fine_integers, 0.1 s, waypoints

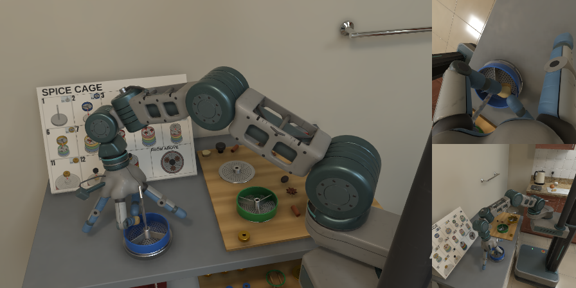R 387 514 50, -26 -12 -96, 95 -21 -23, 20, tips 0 -18 127, 119 0 143, 0 20 127, -119 0 143. Base. Camera -318 449 744, 81 -16 -56, -20 -98 -1
38741,51422,5048,-23513,-19270,4245,1965,0,-1848,12726,11896,0,14271,0,2017,12749,-11872,0,14291,0,0,0

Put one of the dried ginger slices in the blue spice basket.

38598,51397,3822,-23506,-19280,4061,1730,0,-1768,12658,11929,0,14256,0,1905,12666,-11850,0,14208,41,1,9
